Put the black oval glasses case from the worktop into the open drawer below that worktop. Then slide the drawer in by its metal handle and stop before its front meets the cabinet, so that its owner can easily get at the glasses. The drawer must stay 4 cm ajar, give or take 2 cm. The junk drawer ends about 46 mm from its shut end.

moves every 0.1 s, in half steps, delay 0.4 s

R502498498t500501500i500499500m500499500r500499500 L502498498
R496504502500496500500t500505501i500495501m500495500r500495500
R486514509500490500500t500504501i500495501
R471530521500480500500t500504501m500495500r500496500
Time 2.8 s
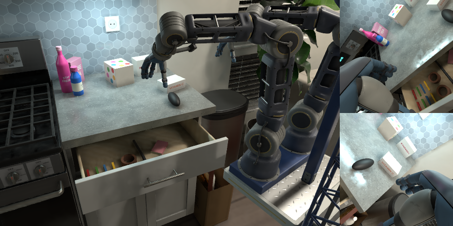C530 R563588526500600500442500581081t513490603i518589604m503590605r489590602e653546471 L489584452500600500558500419080t513510603i518411604m503411605r489410602e582545439

R455544530500468500500t500507501i500496501m500499500r500498500
R444552537500460500500t500501500i500499500m500499500
R440558539500458502500
R438560541500458502500
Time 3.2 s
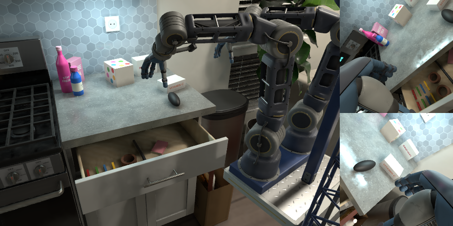C530 R560590528500600500437500578079t513493604i518584605m503585605r490585602e652546472 L489584452500600500558500419080t513510603i518411604m503411605r489410602e582545439

R438560541500456500500t500499500i500501500
R438558541502456500500
R438558543502456502500
R438560541500456502500
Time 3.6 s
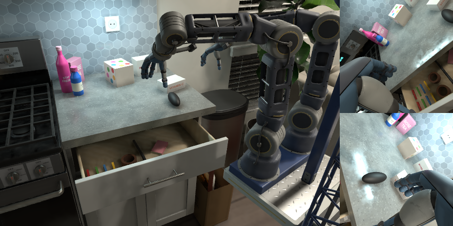C530 R547602536500600499417500556075t513496604i518583605m503584605r490584602e641545482 L489584452500600500558500419080t513510603i518411604m503411605r489410602e582545439

R440562541500458500500
R440562541502458500500
R440562539500458502500
R444566537500460502500
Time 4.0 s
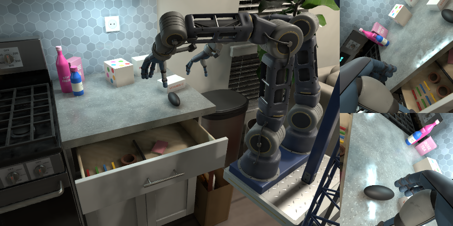C530 R533616546500600500403500525076t513495605i518584605m503584605r490584602e625548496 L489584452500600500558500419080t513510603i518411604m503411605r489410602e582545439

R446570536502462500500
R455566530500468500500
R465560524500476502500
R475546517500482502500
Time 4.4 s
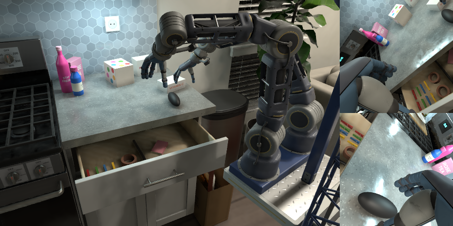C530 R519630555500600500400500493076t513495605i518584605m503584605r490584602e610559515 L489584452500600500558500419080t513510603i518411604m503411605r489410602e582545439

R486532507500488500500
R494516504502494500500
R498504500
hold
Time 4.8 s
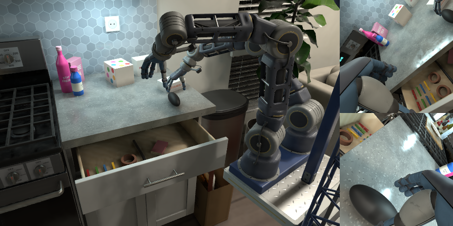C530 R509645562500600500404500471076t513495605i518584605m503584605r490584602e599574529 L489584452500600500558500419080t513510603i518411604m503411605r489410602e582545439

hold
hold
hold
hold
R504496498
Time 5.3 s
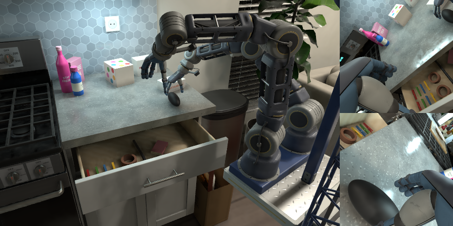C530 R507648563500600500406500467076t513495605i518584605m503584605r490584602e596579532 L489584452500600500558500419080t513510603i518411604m503411605r489410602e582545439

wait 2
R502500498
R502510498
R502522496500502500500
R500532498
R500536498t500505500i500495500m500495500r500495500
R502532498
